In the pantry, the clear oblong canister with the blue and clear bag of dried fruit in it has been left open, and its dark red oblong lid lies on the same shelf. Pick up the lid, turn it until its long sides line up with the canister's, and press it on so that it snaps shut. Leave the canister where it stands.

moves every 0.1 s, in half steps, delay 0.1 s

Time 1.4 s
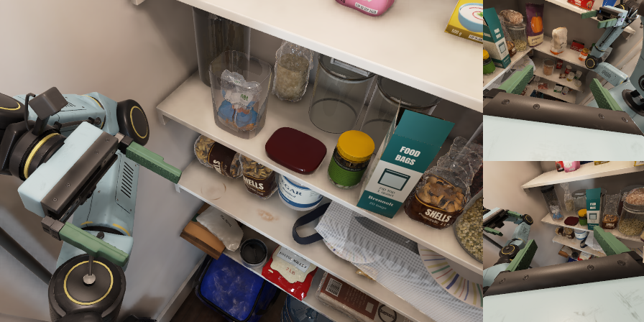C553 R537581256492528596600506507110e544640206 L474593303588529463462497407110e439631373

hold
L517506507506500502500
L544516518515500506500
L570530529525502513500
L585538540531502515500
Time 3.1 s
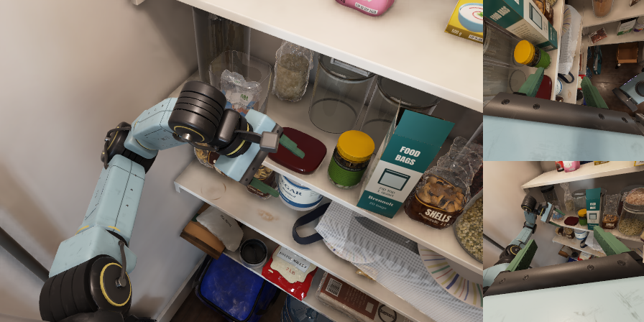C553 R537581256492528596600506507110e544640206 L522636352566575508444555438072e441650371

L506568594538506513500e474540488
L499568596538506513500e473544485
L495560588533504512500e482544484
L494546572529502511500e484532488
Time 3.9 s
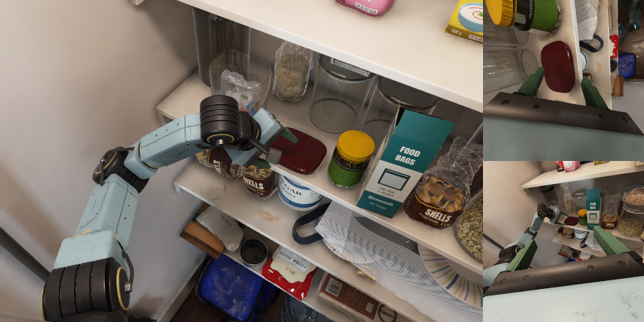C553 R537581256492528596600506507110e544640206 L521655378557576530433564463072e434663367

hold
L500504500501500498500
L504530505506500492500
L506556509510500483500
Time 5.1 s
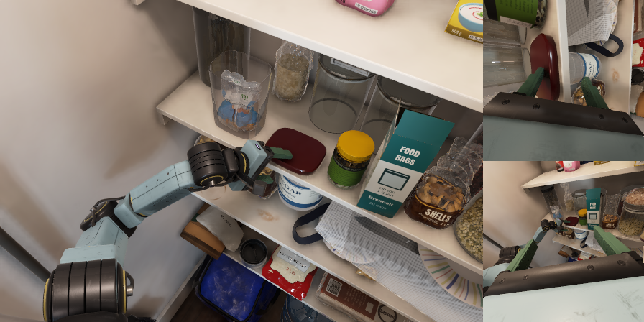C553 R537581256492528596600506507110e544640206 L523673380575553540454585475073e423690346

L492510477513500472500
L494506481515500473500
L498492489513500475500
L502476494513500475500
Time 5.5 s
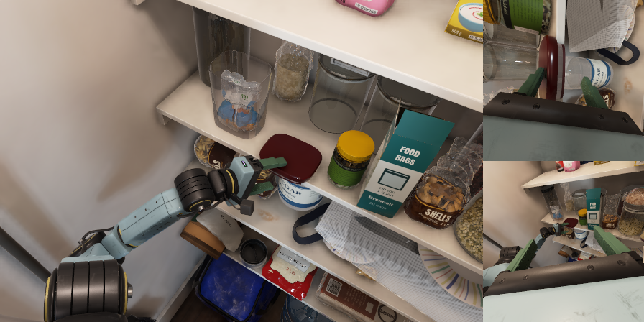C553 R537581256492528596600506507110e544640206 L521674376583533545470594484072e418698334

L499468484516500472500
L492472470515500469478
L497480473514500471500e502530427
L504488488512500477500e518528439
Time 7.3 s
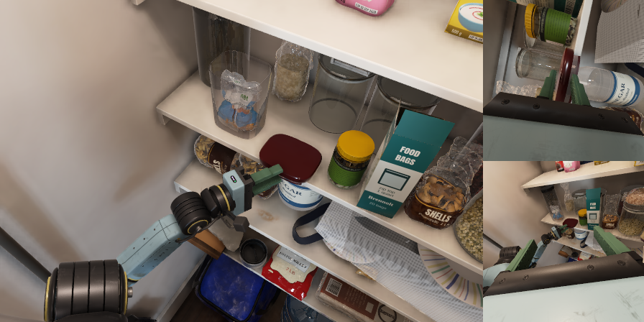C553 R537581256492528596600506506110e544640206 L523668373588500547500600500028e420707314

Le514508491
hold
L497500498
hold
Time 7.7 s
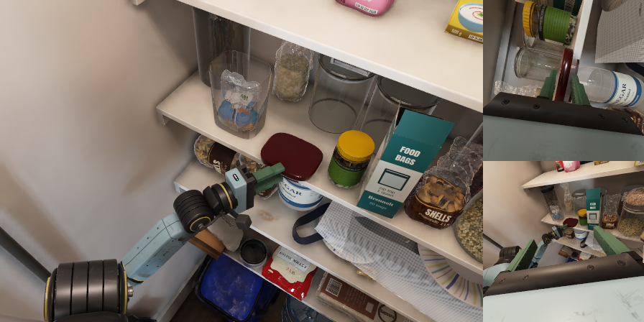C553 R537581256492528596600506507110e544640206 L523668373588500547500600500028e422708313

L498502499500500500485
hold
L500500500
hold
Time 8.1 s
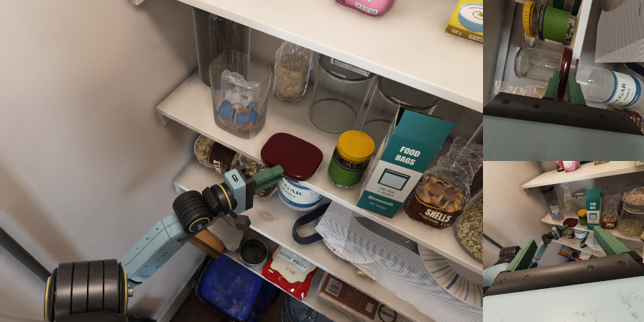C553 R537581256492528596600506507110e544640206 L523668373588500547500600500017e421708313

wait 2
L502490501
L502478504
L505458506
L507438510
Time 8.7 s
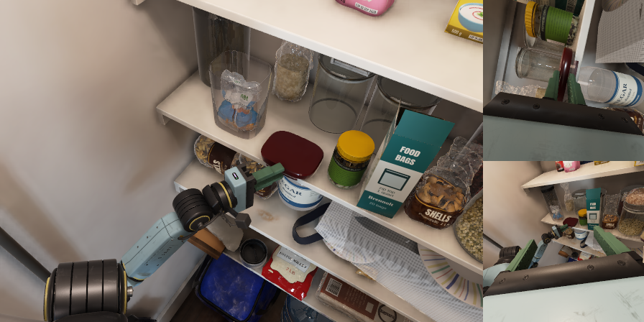C553 R537581256492528596600506506110e544640206 L523665374588500547500600500017e424708316

L509418512
L509404512
L507398510
L506394509
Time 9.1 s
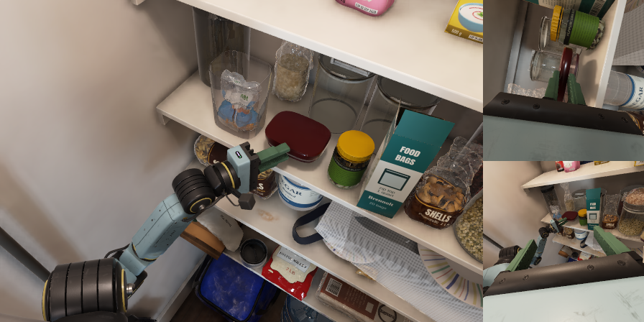C553 R537581256492528596600506506110e544640206 L525646376588500547500600500017e435703332

L502396507
L497398508
L484416515
L465436524
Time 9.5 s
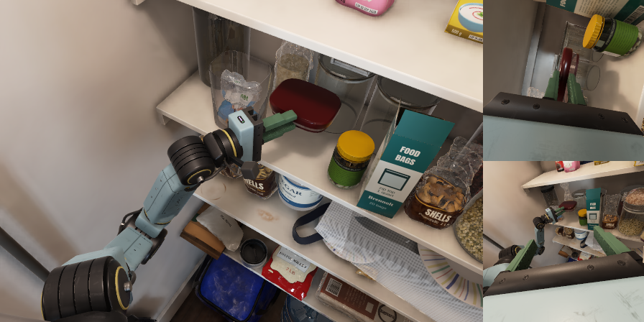C553 R537581256492528596600506506110e544640206 L525624378588500548500600500017e443689350

L444458536
L427478548e479496502
L415494555e477510491
L413502558e475512487
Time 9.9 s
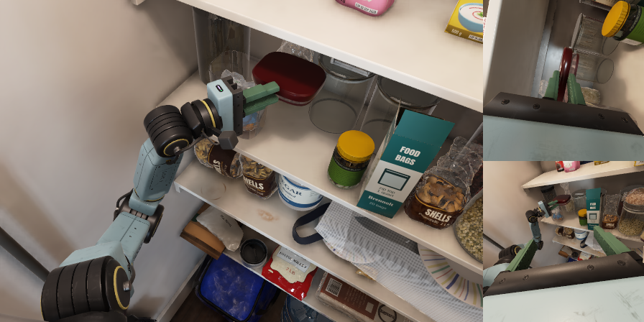C553 R537581256492528596600506507110e544640206 L514616385588500547500600500017e440686353

L419506552e478510489
L431508544
L452508532
L470506520
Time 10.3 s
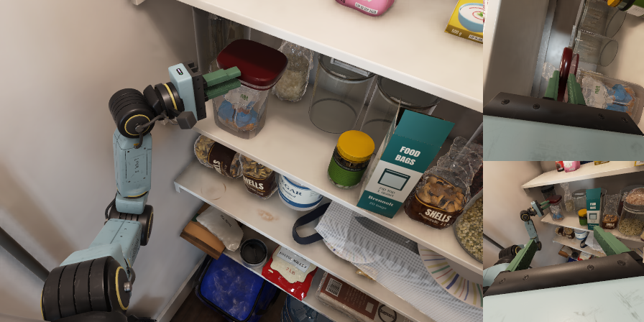C553 R537581256492528596600506507110e544640206 L495617397588500547500600500017e435689350

L486504509
L495502504
hold
L500500500
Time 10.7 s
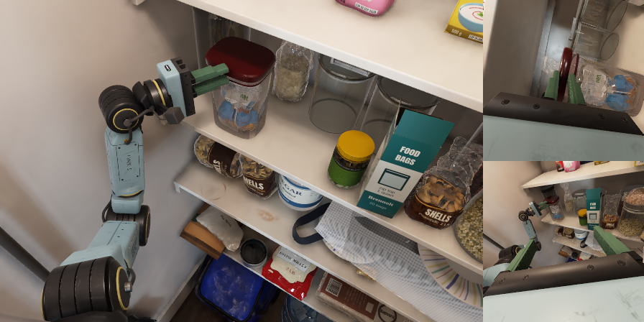C553 R537581256492528596600506507110e544640206 L492618399588500547500600500017e435689350

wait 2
L498504506502498501500
L496510512
L497516510
L499518504
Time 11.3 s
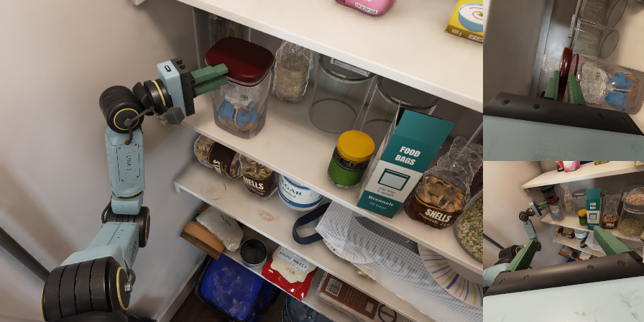C553 R537581256492528596600506507110e544640206 L492620401588500548500600500017e435690349

L500516503
L502514501
L502512501
L500510503
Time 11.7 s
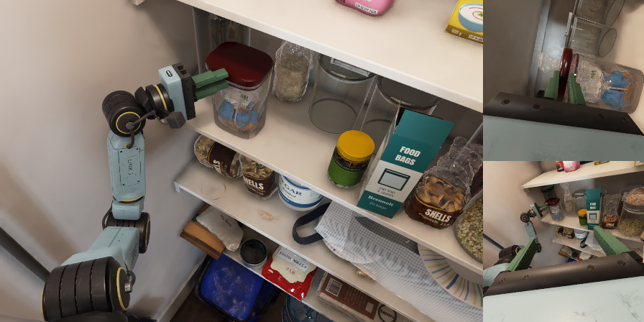C553 R537581256492528596600506507110e544640206 L492624401588500548500600500017e435692347

L500508503
L502506501500500500510
hold
L500502500
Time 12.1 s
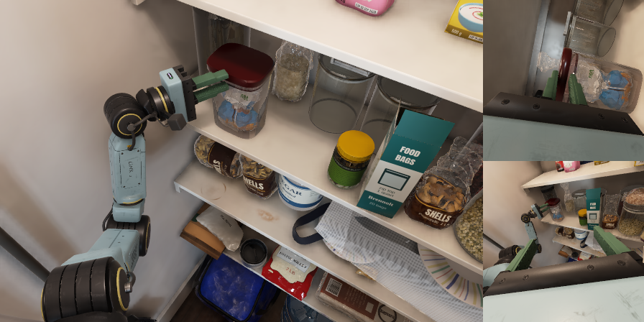C553 R537581256492528596600506507110e544640206 L492625402588500548500600500027e435693346

hold
L500498497
L494492491
L491482486499500502487
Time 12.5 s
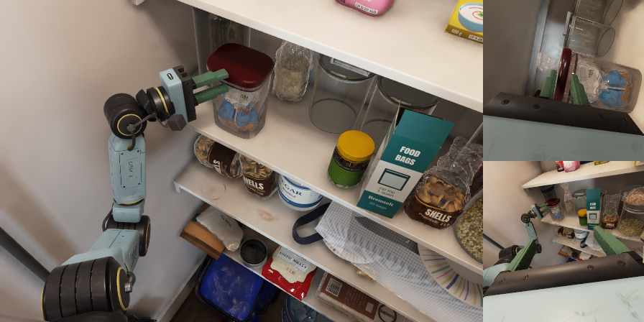C553 R537581256492528596600506507110e544640206 L492625401588500548500600500027e435693346

L497464488493500510500
L505452494489500519481
L508466503488500523500
L510486517488500523500
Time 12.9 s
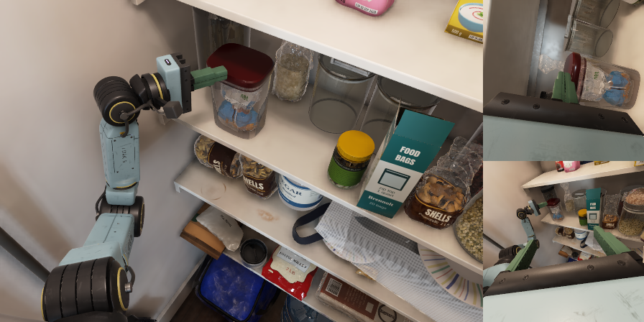C553 R537581256492528596600506507110e544640206 L492617399587511548490599495000e432684354

L524500545487500521500
L538508567490500517500
L537514564495500511500
L526514546498500506500
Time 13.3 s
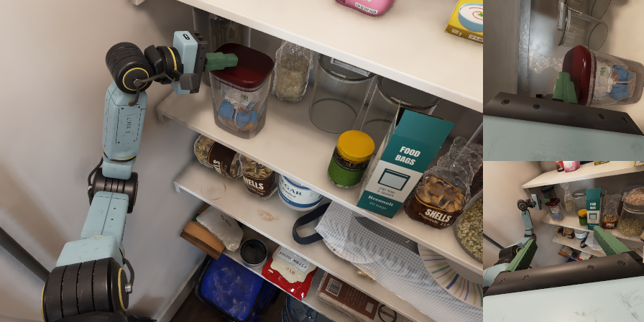C553 R537581256492528596600506506110e544640206 L498618411584528546475596486000e429670363

L512510524
L502502507
hold
hold
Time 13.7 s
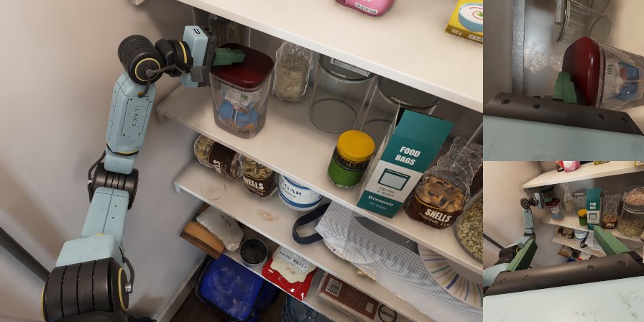C553 R537581256492528596600506506110e544640206 L500619414584529546474596486000e429669363

hold
L500504500
L500508500
L502512501
L502512501
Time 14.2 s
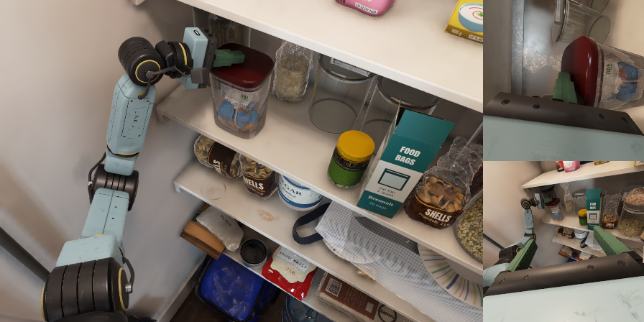C553 R537581256492528596600506507110e544640206 L500620414584529546475596486000e429670363

L502514501
L502518504
L502524504
L504528505
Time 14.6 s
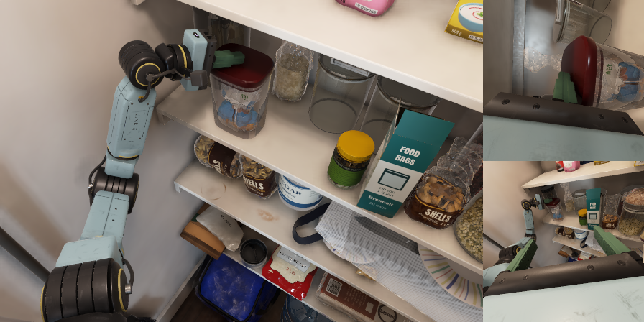C553 R537581255492528596600506507110e544640206 L500620414584526547477596488000e430671362

L504532505
L504538508
L505540506
L506546509
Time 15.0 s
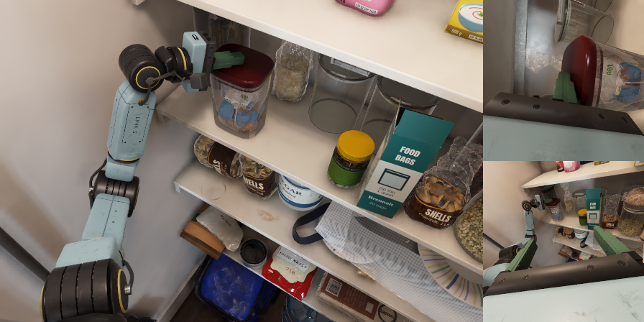C553 R537581255492528596600505507110e544640206 L500620414585524547479597490000e430673361

L506550509
L502504507500500500500
hold
L502504507498500503500
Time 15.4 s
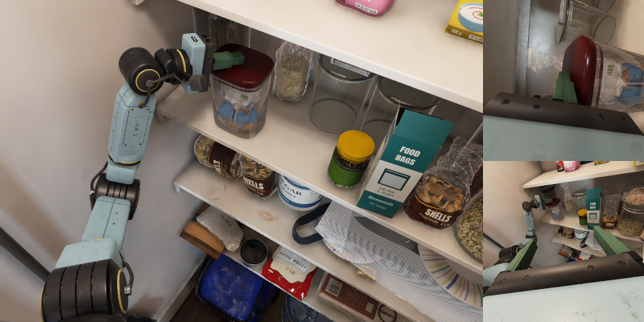C553 R537581256492528596600506506110e544640206 L500620415585521548481598491000e430674361

hold
hold
hold
hold
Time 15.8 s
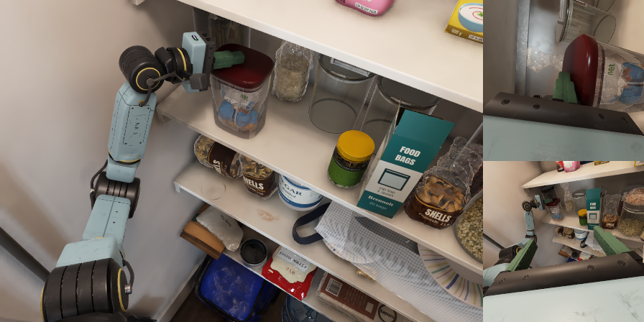C553 R537581256492528596600506507110e544640206 L500620415585522547480597490000e430674361

L500496500494500508500
L498486493489500515500
L490482473
L481484449498500503520
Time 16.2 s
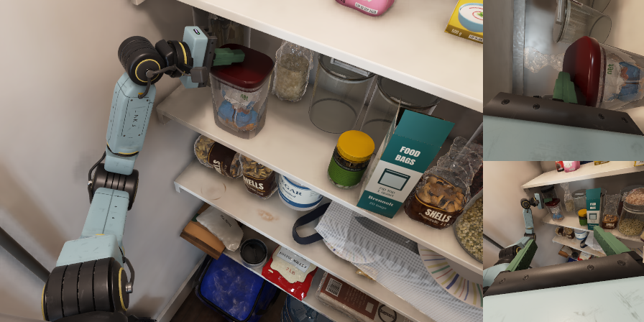C553 R537581256492528596600506507110e544640206 L499618412583530546474595486000e429668364

L471490424
L465496410500500500540
L463500408500500500529
L467500416499500502537
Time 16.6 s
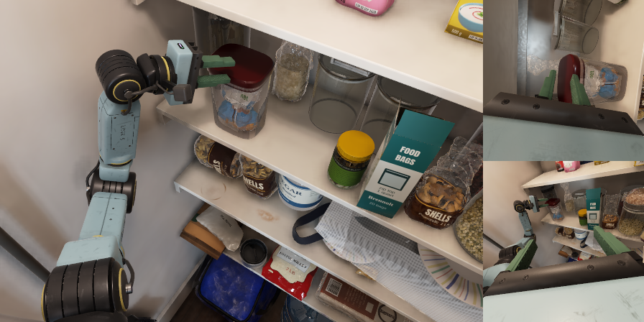C553 R537581256492528596600506507110e544640206 L492616394583530547474595486043e428672361

L475500432
L484500454
L492502477500502500500
hold
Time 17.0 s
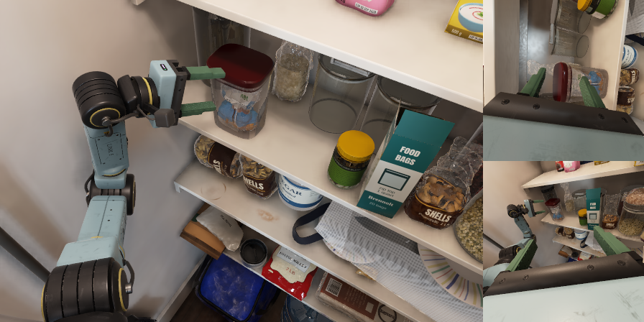C553 R537581256492528596600506507110e544640206 L488616384583530546473595485066e428673361

L500500500
hold
hold
hold
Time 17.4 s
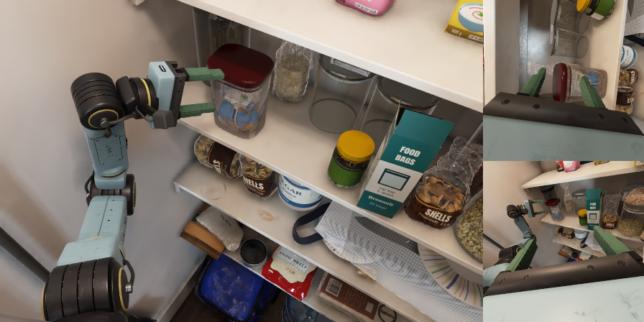C553 R537581256492528596600506507110e544640206 L488616384583530546473595485066e428673361

hold
hold
hold
hold
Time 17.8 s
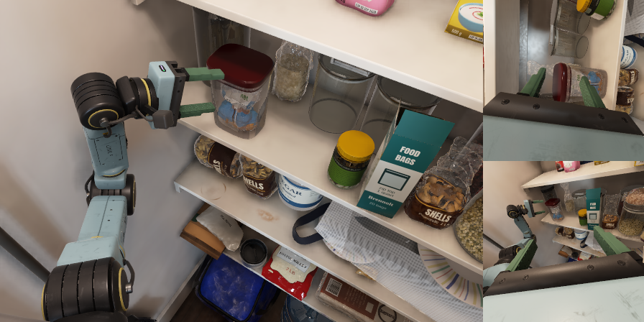C553 R537581256492528596600506507110e544640206 L488616384583530546473595485066e428673361

done
